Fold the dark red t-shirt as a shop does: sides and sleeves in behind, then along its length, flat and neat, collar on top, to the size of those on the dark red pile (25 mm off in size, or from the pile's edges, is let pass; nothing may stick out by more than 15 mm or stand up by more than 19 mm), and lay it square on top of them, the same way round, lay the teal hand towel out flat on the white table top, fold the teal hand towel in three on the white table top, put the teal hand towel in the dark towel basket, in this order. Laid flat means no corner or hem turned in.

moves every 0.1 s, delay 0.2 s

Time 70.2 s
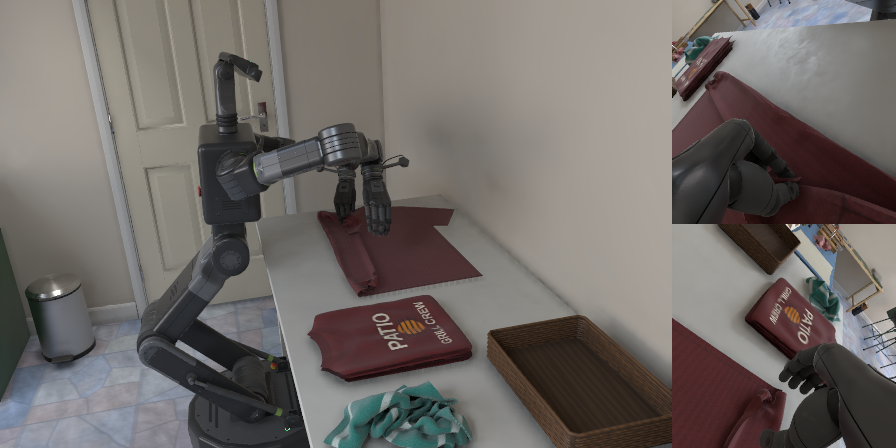C523 R520682665491600498518500402056t515511625i521582625m504582626r487582622l472585609e494608623 L491714766497600500518500598000t515464625i517449625m506455563r490458556l478458551e438664833

L508479501499495508500e512491497
L509481501499495508500
L512484501500494508500
L515486502500494508500
L517488503501494508500
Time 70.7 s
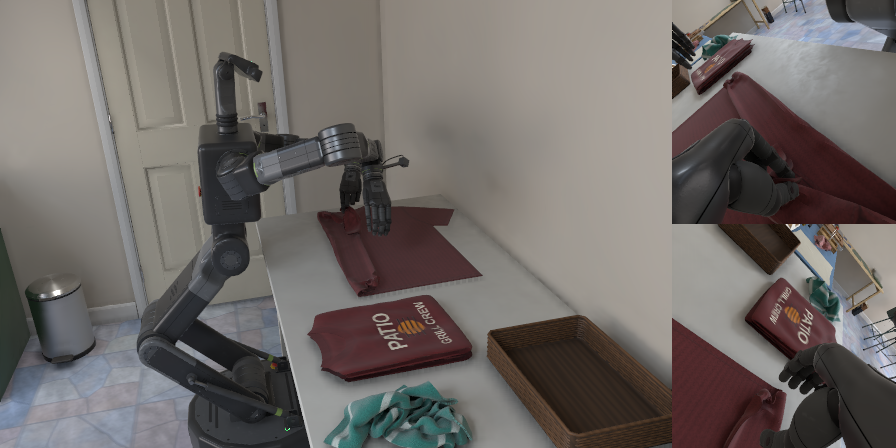C523 R520682665491600498518500402056t515511625i521582625m504582626r487582622l472585609e494608623 L495704767484599497508505600000t515464625i517449625m506455563r490457556l478458551e444661831

L520489503501494508500
L523490503501494508500
L524492503501494507500
L523495503501494507500
L522498503501494506500
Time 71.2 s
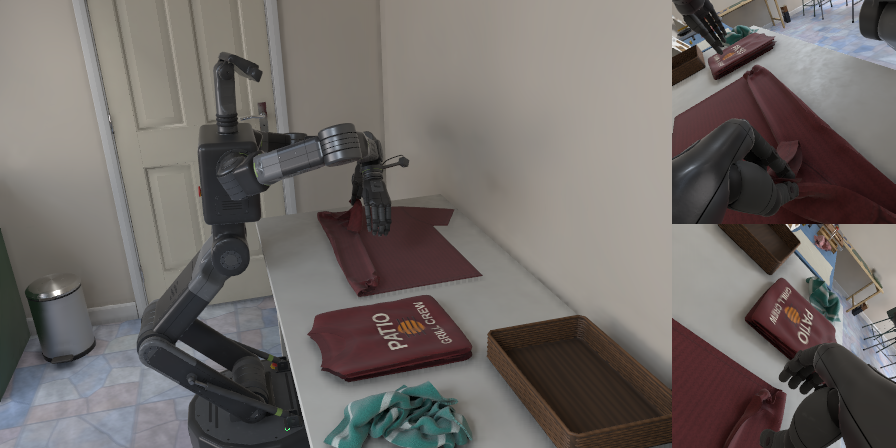C523 R520682665491600498518500402056t515511625i521582625m504582626r487582622l472585609e494608623 L504699768471596495498504600000t514464625i517449625m506455563r490457556l478458551e451660827

L520500503501495504500
L519504503501496503500
L518508502501497502500
L518511502501497502500
L516513502501497501500
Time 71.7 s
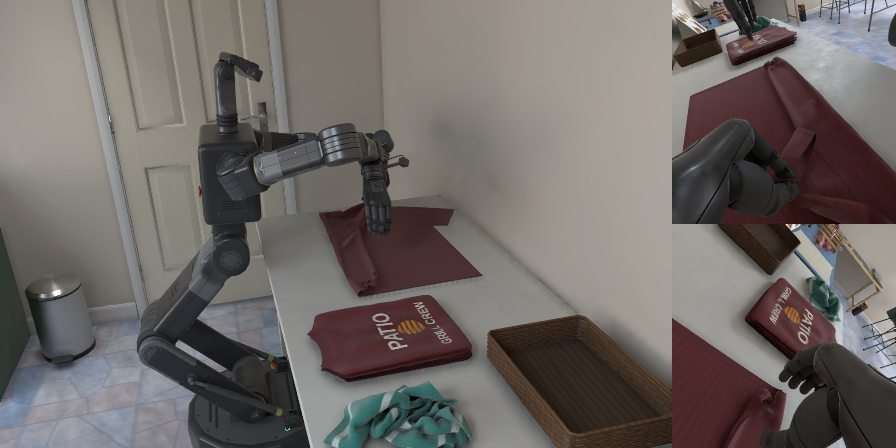C523 R520682665491600498518500402056t515511625i521582625m504582626r487582622l473585609e494608623 L515698770462592493488503599000t514464625i517449625m506455563r490457556l478458551e460659819

L514515501501498501500
L511513501501498501500
L508510501
L504506501501499500500
hold
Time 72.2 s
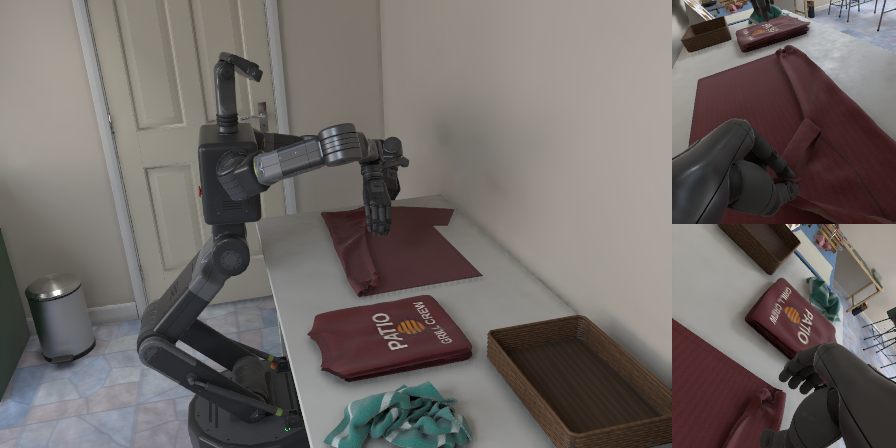C523 R520682665491600498518500402056t515511625i521582625m504582626r487582622l472585609e494608623 L524706771459591492483501598000t514464625i517449625m506455563r490457556l478458551e467660810

hold
hold
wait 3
L498496499501498500500
L497493499502496500500e496495508
L495490499503494500500
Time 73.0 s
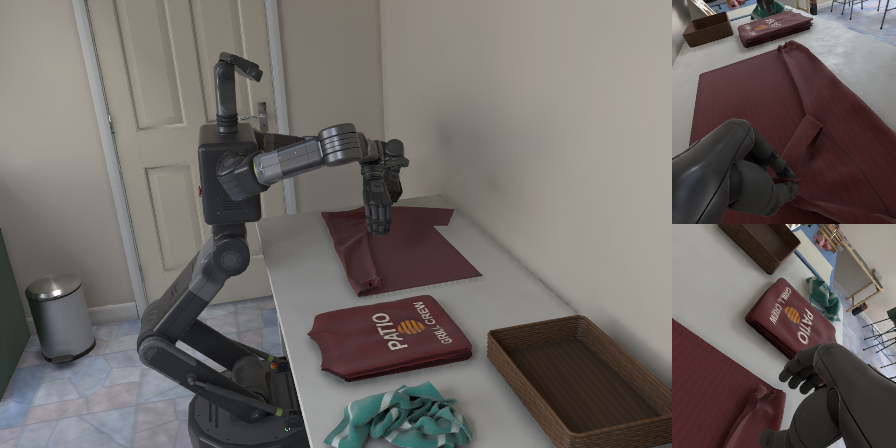C523 R520682665491600498518500402056t515511625i521582625m504582626r487582622l472585609e494608623 L525707772459591492482500598000t514464625i517449625m506455563r490457556l478458551e467660810

L493488500503492501500
L491486499504489501500
L490484499505488501500
L490483498506488501500
L490483498505488501500
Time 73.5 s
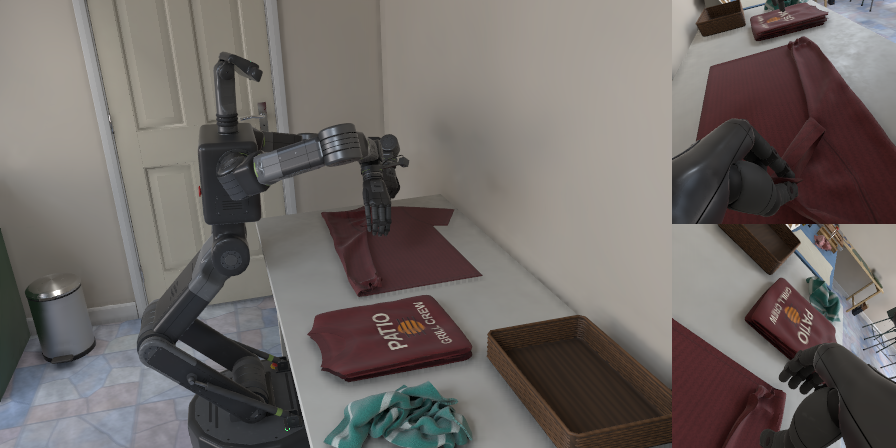C523 R520682665491600498518500402056t515511625i521582625m504582626r487582622l473585609e494608623 L522703771459591492470494595000t514464625i517449625m506455563r490457556l478458551e463658816

L489484498505487501500
L488485499506487501500
L487485498506488501500
L488486498505488501500t506466484
L487486498505488501500
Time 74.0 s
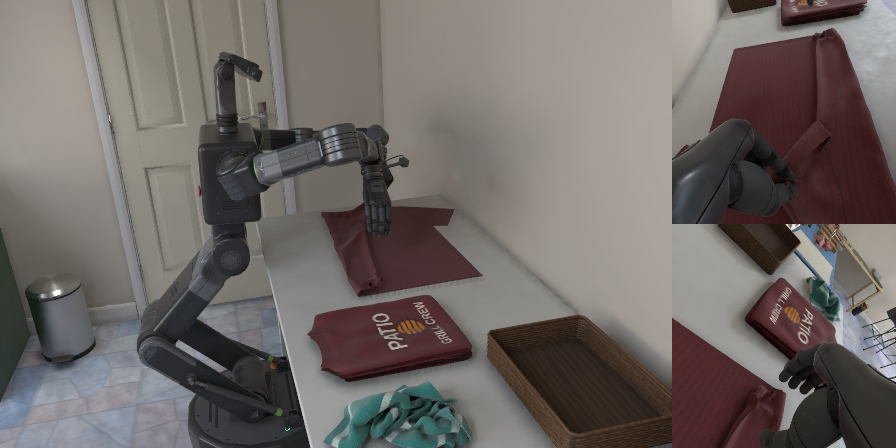C523 R520682665491600498518500402056t515511625i521582625m504582626r487582622l473585609e494608623 L517695770459591492450484585000t513463625i517450625m506455563r490457556l478458551e456654825

L487486498505488501500
L487487498506488503500e492487509
L487487497506488504500
L487487497506488504500
L486488497506489504500
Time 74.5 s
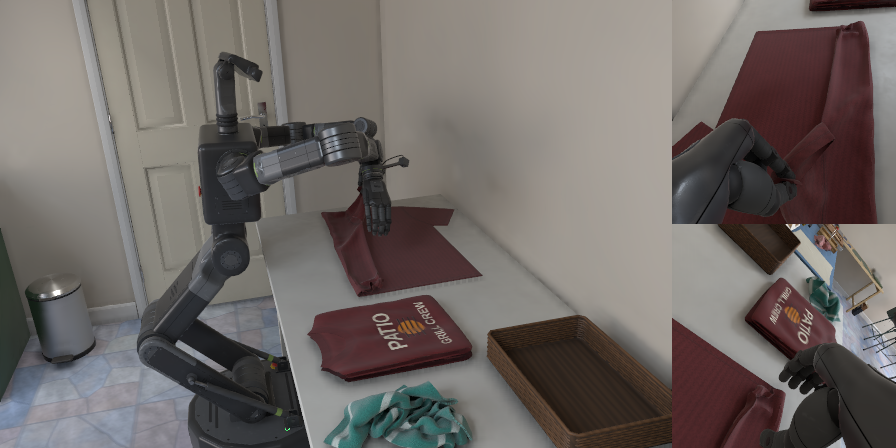C523 R520682665491600498518500402056t515511625i521582625m504582626r487582622l472585609e494608623 L510687769457590492432473568000t512463625i517450625m506455563r490457556l478458551e450648831

L485488498506489504500
L485488498506489505500
L485488497506488505500
L484489497507488504500
L483489497507489504500
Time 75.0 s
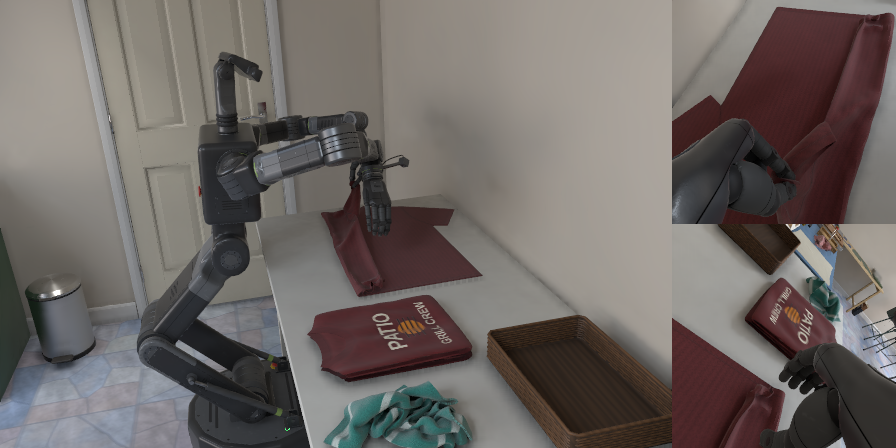C523 R520682665491600498518500402056t515511625i521582625m504582626r487582622l472585609e494608623 L503682768452588492423463551000t512463625i517450625m506455563r490457556l478458551e448644833

L483489497506489504500
L482490497506489505500
L481490497506489505500
L481491496506489504500
L480492496506489504500
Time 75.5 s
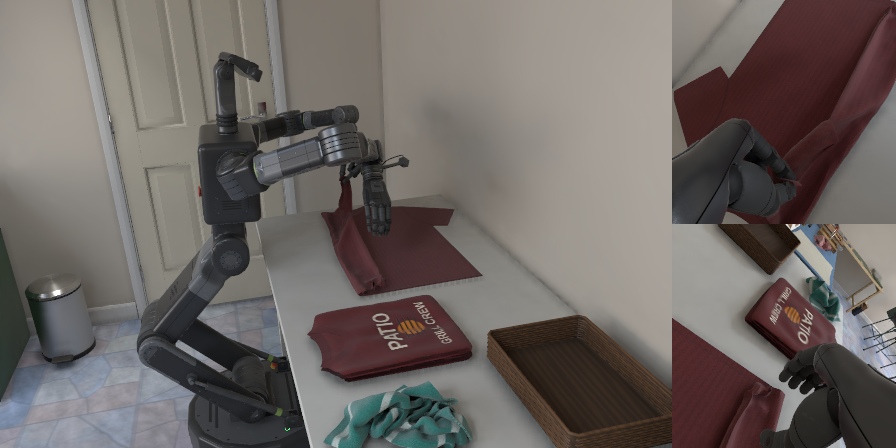C523 R520682665491600498518500402056t515511625i521582625m504582626r487582622l472585609e494608623 L495677766447585491418452529000t512463625i517450625m506455563r490457556l478458551e447640834

L479492497506490504500
L478492497506491503500
L476493496506492501500
L473493495505492501500e497490501
L472493495505492501500e496490503
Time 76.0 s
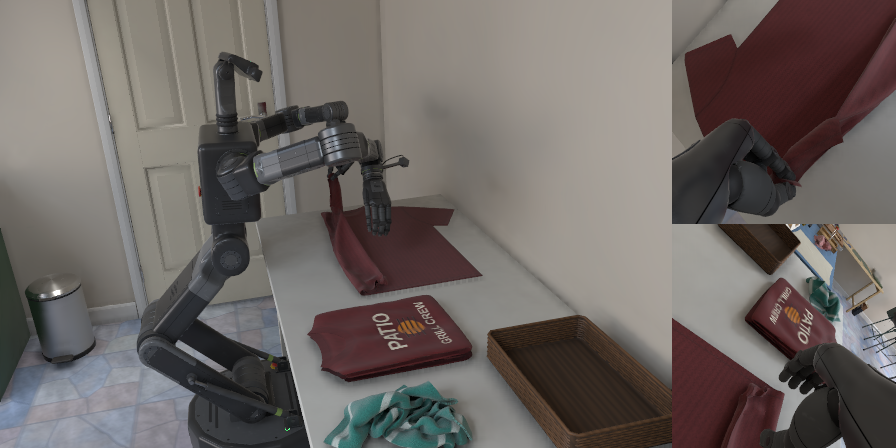C523 R520682665491600498518500402056t515511625i521582625m504582626r487582622l472585609e494608623 L484673764444582490417444508000t511462625i517450625m506455563r490457556l478458551e446636835

L472494495505493501500e498491501
L473495495505494501500
L476495496504494501500
L481497497503495501500
L486497498502497501500
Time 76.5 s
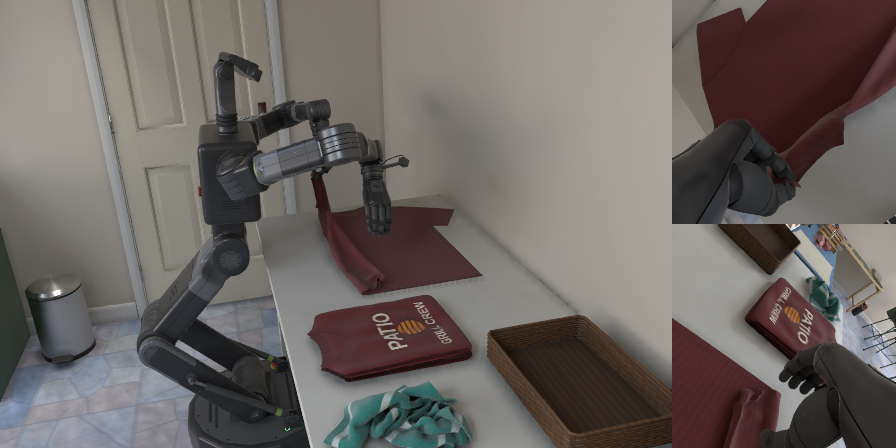C523 R520682665491600498518500402056t515511625i521582625m504582626r487582622l473585609e494608623 L470670762444582490418443491000t511462624i517450625m506455563r490457556l478458551e445631835

hold
L497498499
hold
hold
hold
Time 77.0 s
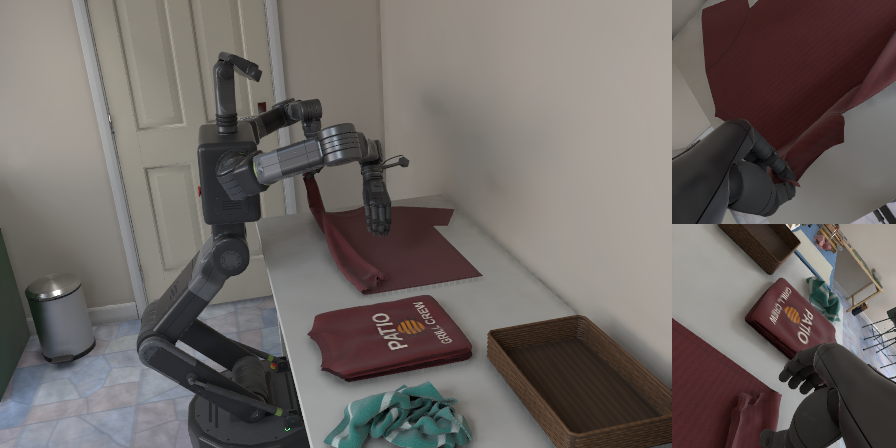C523 R520682665491600498518500402056t515511625i521582625m504582626r487582622l472585609e494608623 L465669761444582489419443486000t511462624i517450625m506455563r490457556l478458551e445630835

hold
hold
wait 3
L503500500
L508501500500499501500
L514503500500499502500
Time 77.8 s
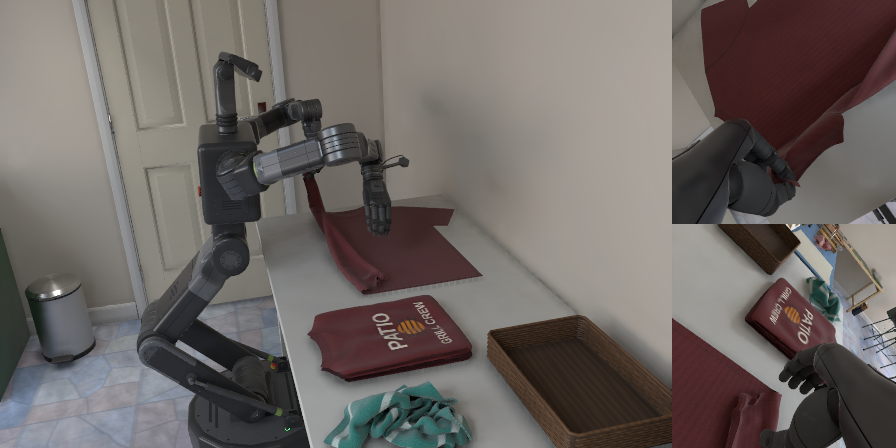C523 R520682665491600498518500402056t515511625i521582625m504582626r487582622l472585609e494608623 L465669761443582489419442486000t511462624i517450625m506455563r490457556l478458551e445630835

L518504500500500502500
L523506500500500502500
L525507501500500503500
L526508503500500503500
L527508504500500503500
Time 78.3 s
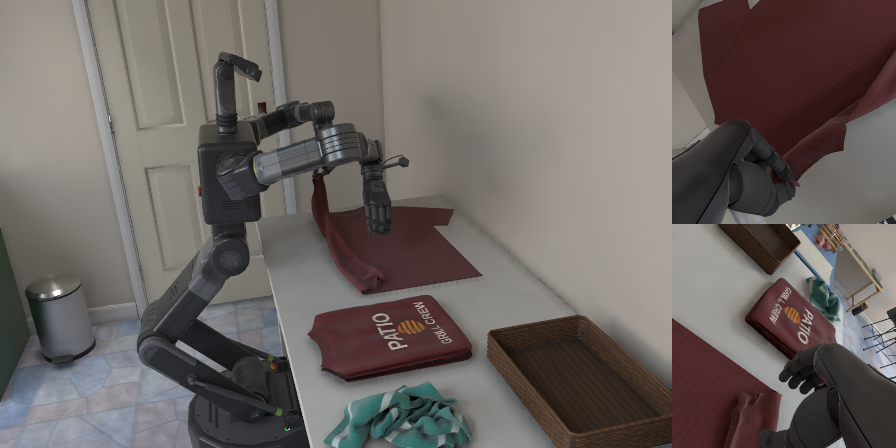C523 R520682665491600498518500402056t515511625i521582625m504582626r487582622l472585609e494608623 L474672761440579489422439485000t511462624i517450625m506455563r490457556l478458551e448632833

L526508504499500503500
L527509505499499503500
L527510505500499503500
L526511504500500503500
L524511504500500503500e511502490
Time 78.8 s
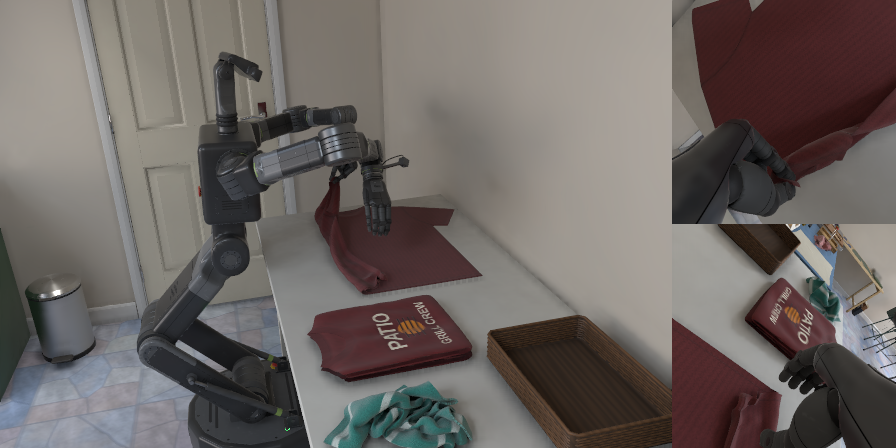C523 R520682665491600498518500402056t515511625i521582625m504582626r487582622l472585609e494608623 L489677764435575487426434486000t511462624i517450625m506455563r490457556l478458551e454635829

L523512504499500503500
L522513503499500503500
L521516503500500503500
L521517503500500503500
L520518503499500503500
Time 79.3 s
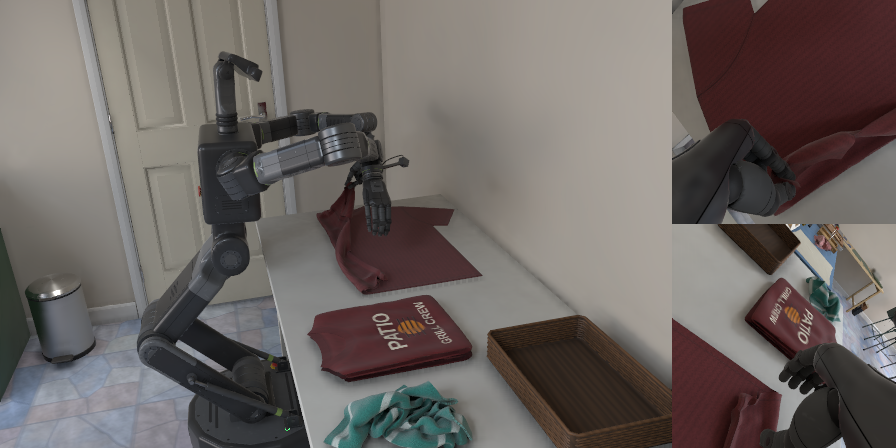C523 R520682665491600498518500402056t515511625i521582625m504582626r487582622l472585609e494608623 L503684766430570487431428487000t511462624i517450625m506455563r490457556l478458551e461639823

L519521503499500502500
L518522503500500502500
L516523503500500502500
L514524502500500502500
L512524502500500502500
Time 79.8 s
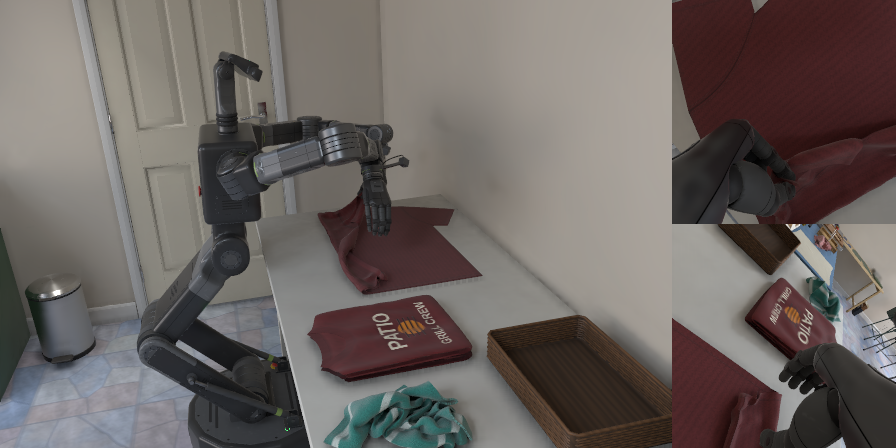C523 R520682665491600498518500402056t515511625i521582625m504582626r487582622l472585609e494608623 L512694768426566486435425488000t511462624i517450625m506455563r490457556l478458551e466643818

L510524502
L508522502
L506520501
L504515501e503504495
L502511501
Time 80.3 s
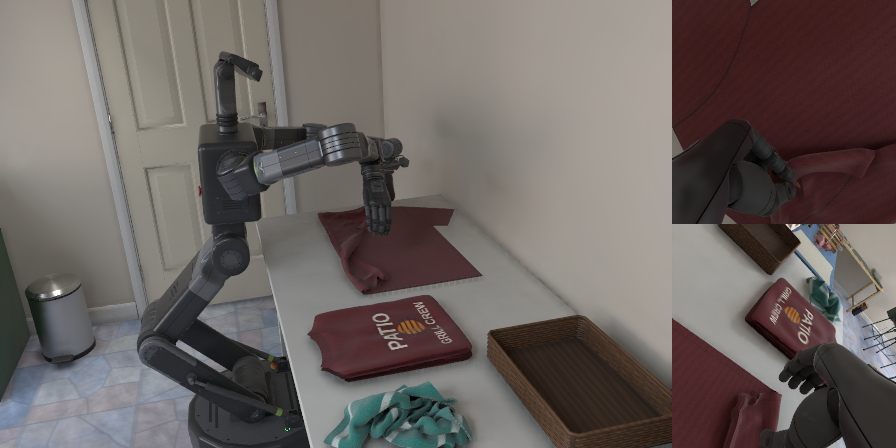C523 R520682665491600498518500402056t515511625i521582625m504582626r487582622l472585609e494608623 L518708769424564486437423488000t511462624i517450625m506455563r490457556l478458551e470650810

L500504500
R499499500
hold
L499499500
hold
hold
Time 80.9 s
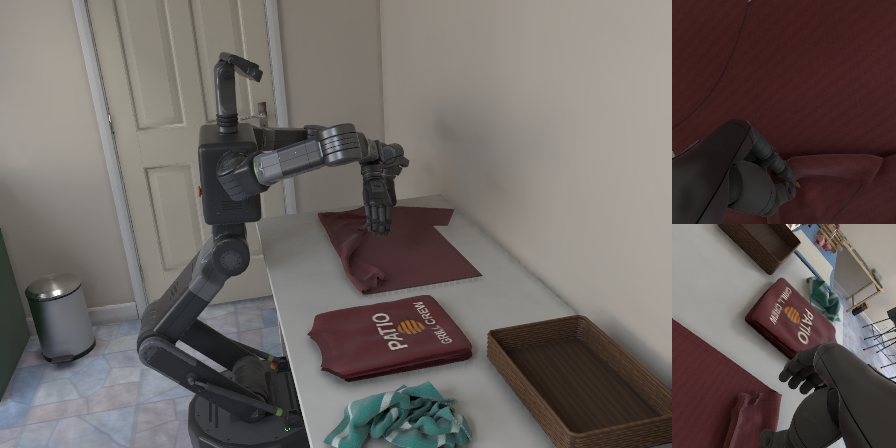C523 R520682665491600498518500402056t515511625i521582625m504582626r487582622l472585609e494608623 L519711770425564486437423488000t511462624i517450625m506455563r490457556l478458551e471650810

hold
L499499501
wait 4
Ri500501501m500499500
Rt500495500i499507501m500489495r500494498l500498500
Rt500486501i497513501m501470479r501473488l502482499
Rt500480499i495519498m502465460r502462468l505462485
Rt500482498m502475457r502466455l506459464
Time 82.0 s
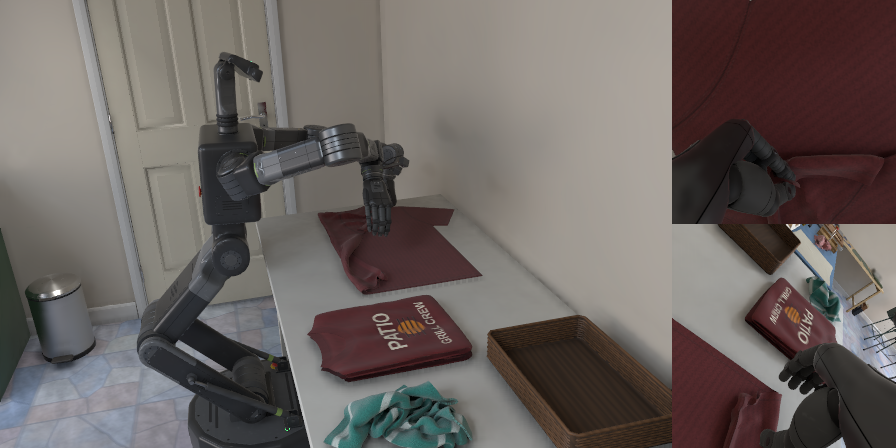C523 R520682665491600498518500402056t515511625i521584626m504579625r487581621l473584609e494608623 L519711770425564486437423488000t511462624i517450625m506455563r490457556l478458551e470650810

Ri497510498m501490474r502484459l504474457
Rl502491469
Rm500500495
Rr500501497l501500496
Rl501500498
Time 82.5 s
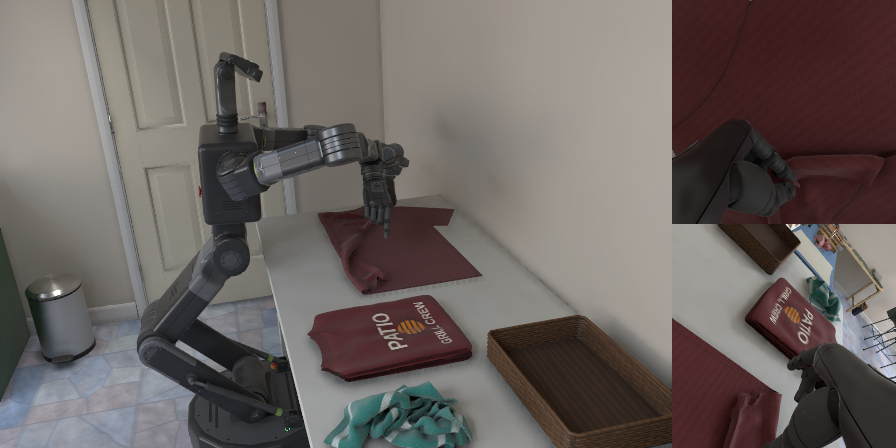C523 R520682665491600498518500402071t515488623i515605624m506543578r490540569l478538567e494608623 L519711770425564486437423488000t511462624i517450625m506455563r490457556l478458551e470650810

Rl500500498
Rt500508502i500491502l500501497
R499500499500498500500t500513502i500486502
R499501499500495500500t500515501i500484501
R499503498501492501500t500511500i500488500
R499504498501490501500t500509500i500489500
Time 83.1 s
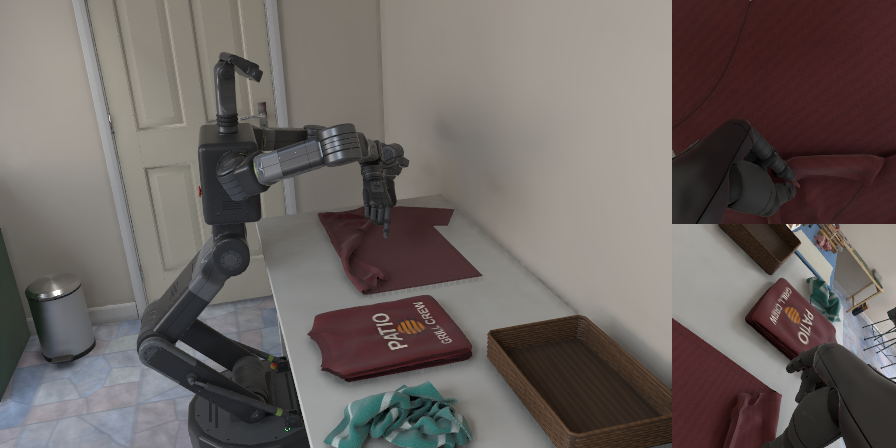C523 R520683665491600498519500402061t515494625i515597625m506543574r490541566l479539560e494608623 L519711770425564486437423488000t511462624i517450625m506455563r490457556l478458551e470650810

R499505497502488501500t500510500i500488500
R500505497502487501500t500511500i500489500
R500505496502487501500t500509500i500495500
R499506497502486501500t500498500
R499506497502486502500t501506499i501490499m500500499r500500498l500500499e494500489
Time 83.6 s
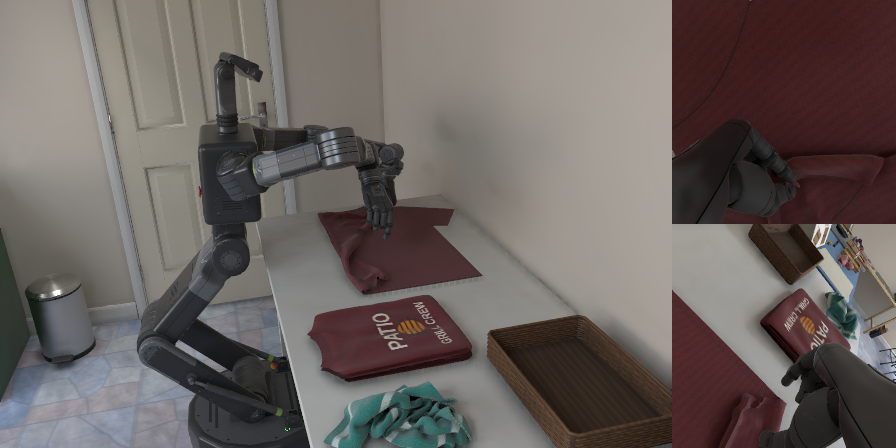C523 R520685664490599499537503407033t515512625i515578626m506543574r490541566l479539560e492609619 L519711770425564486437423488000t511462624i517450625m506455563r490457556l478458551e470650810

R499505497502486502500t500500499i500498500m500500501r500499500
R499505497502486501500t500505500m500500501
R499506497502486501500m500500501r500500501
R500506497502486501500
R500505497502486501500l500500501
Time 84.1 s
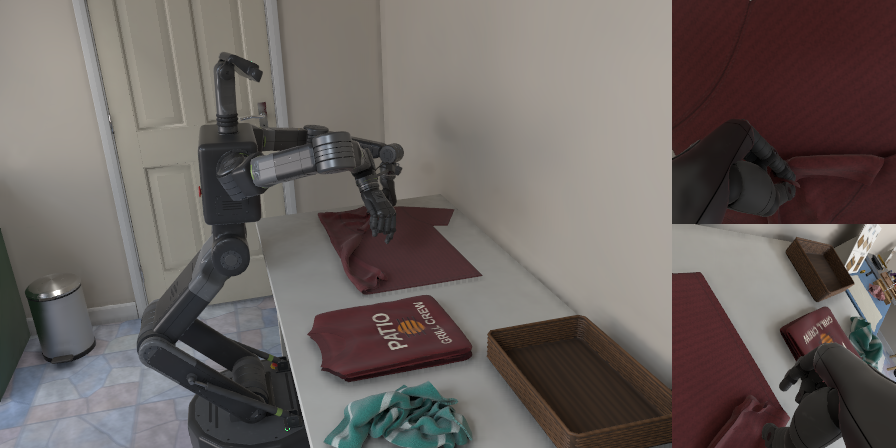C523 R520689662487599499562508422026t515517624i515573626m506543575r490540566l479539559e489611612 L519711770425564486437423488000t511462624i517450625m506455563r490457556l478458551e470650810

R499505497502486501500
R499506496502487501500
R499506497502487501500 Lt509467485
R499506497502486501500
R500505497502486501500e491514485 Lt510468485
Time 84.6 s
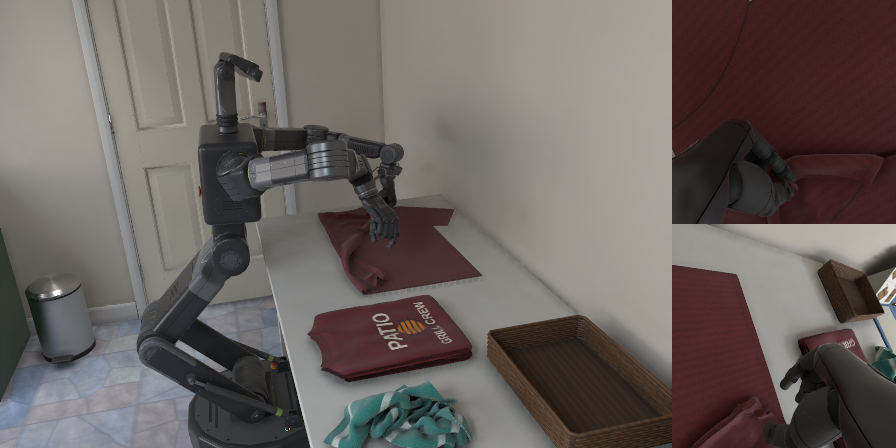C523 R520692661485599499577511438025t515519625i515574626m506543575r490540566l478539560e486613606 L519711770425564486437423488000t509461624i517451625m506455563r490457556l478458551e470650810

R499505497502486501500e490515484
R499505497502486501500
R500506498502486501500 Lt514472487i505525485
R500506498502486501500 Lt514481491i503513491
R499506497502486501500 Lt510487494i501503498
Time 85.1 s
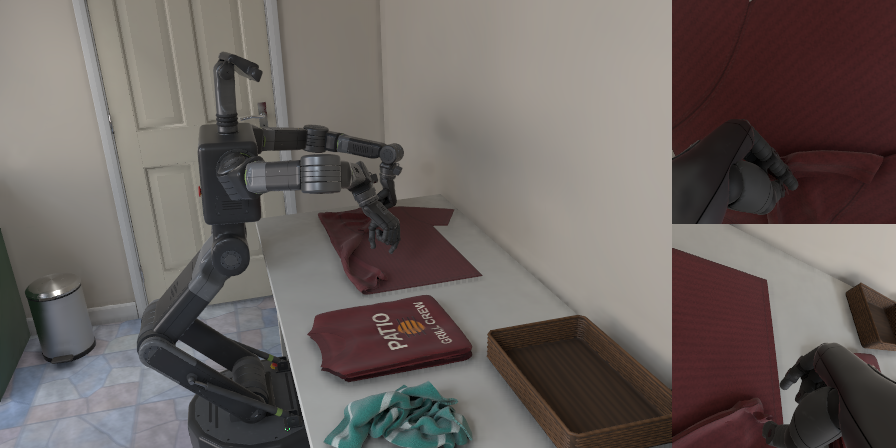C523 R520696659482598498591516462025t515519625i515574626m506543575r490540566l478539560e480619598 L519711770425564486437423488000t508445617i521473614m506454562r490457556l478458551e470650810

R499506497502486502500e490511489
R499505497502487502500e490514489 Lt509487494i501504497
R500504498502488501500
R499504498501490500500 Lt508488494
R499502499501492500500
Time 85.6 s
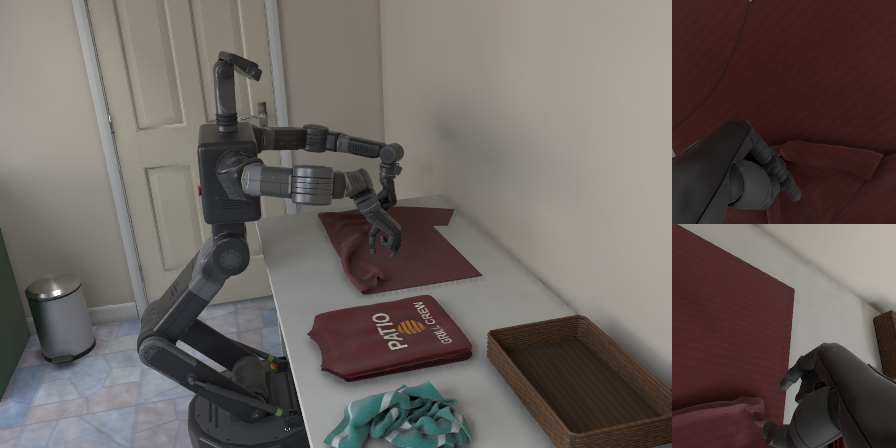C523 R521700657480598497597520486025t515519625i515574626m506543575r490540566l478539560e475624592 L519711770425564486437423488000t510443617i521473614m506454563r490457556l478458551e470650810

R499502500501495501500
R499500500 Li500502499
R499499500500499500500 Lt506497499i500495503m500500498r500499498l500499498
Lt505505503i499488507m500499498
Lt503513505i498482509r500499498
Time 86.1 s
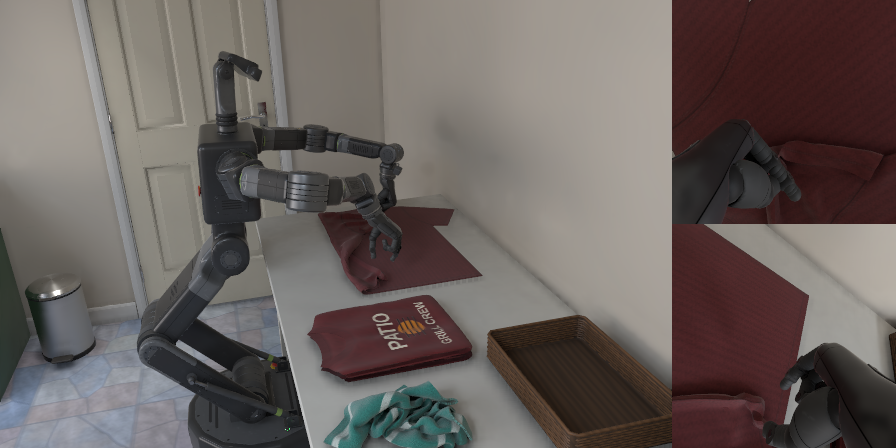C523 R521701656479598496598521497025t515519625i515574626m506543575r490540566l478539560e473625590 L519711770425564486437423488000t510442617i521473614m506453563r490457556l478458551e470650810

Lt503514505i498481509m500502499r500500501l500500501
Li500484507m500504502r500501503l501501503
R499498502 Lm500503504r500502504l501502504
Li501491504m500502505r500502504
Ll501501502
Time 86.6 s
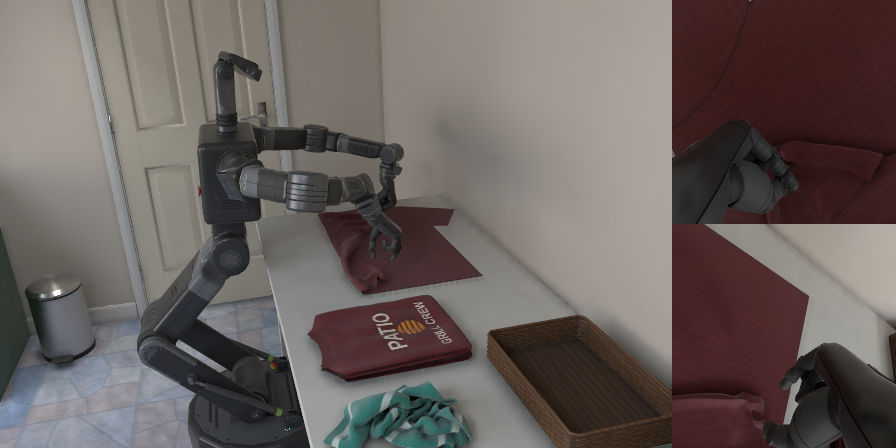C523 R521701656479598496598521497025t515519625i515574626m506543575r490540566l478539560e473625590 L519711770425564486437423488000t509451619i519460621m506454562r490457555l478458550e470650810

R499499501 Lt504505502i501495502m500500502r500500502
Lt505494498i501508496m500500501l500500501
Lt507483492i504518489m500500499r499500500
R499500501500500499500 Lt507479490i505518489m500500498r499499498l500499499
R498502500 Lt507488495i504507496m500500497l500499498
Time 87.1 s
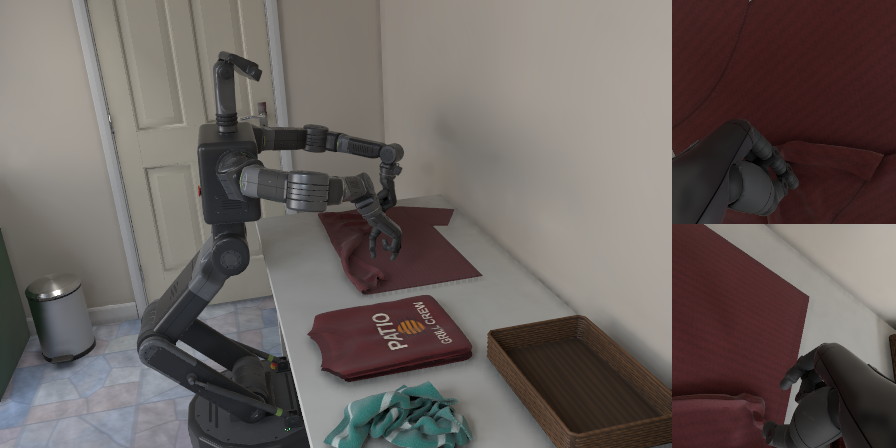C523 R521701657479598496598521497025t515519625i515574626m506543575r490540566l478539560e473625591 L519711770425564486437423488000t509452620i519459621m506456567r490458560l479459554e470650810

R498505499501500497500 Lt505499500i502497502m500500497r500499497
R498508499501500496500 Lt504508504i501488505m500500497l500499498
R497511499501500495500 Lt504508505i501488505m500499498r500499498
R497513499501500494500 Lm500500501r500500501l501501500
R496513499501500494500 Li500496502m500500503r500501502l501501502
